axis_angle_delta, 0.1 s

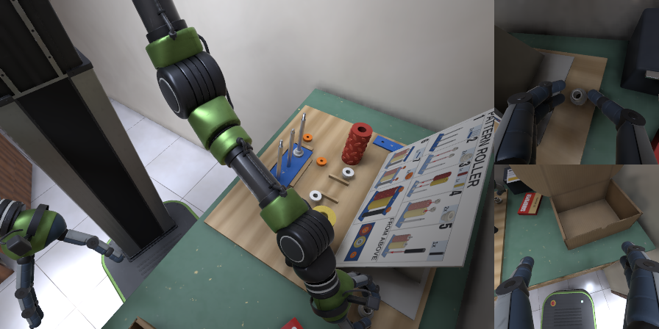R 359 -145 179, 70 0 -71, 1 -100 0, 126, tips 0 -75 146, 12 74 147, -12 74 147. L 732 238 56, 52 49 -70, 44 -85 -27, 33, tips 0 25 146, 12 -25 147, -12 -25 147. Base. Camera 678 -9 687, -48 40 -78, 67 74 -4

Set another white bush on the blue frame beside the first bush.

right position: 0.0 0.0 0.0; index: 0.0 0.0 0.0
left position: 0.4 0.5 -1.7; rotation: -0.93 0.36 -0.09 0.1; gripper: 3.1; thumb: 0.0 -0.2 0.0; index: 0.0 0.2 0.0; middle: 0.0 0.2 0.0
base: 0.0 0.0 0.0
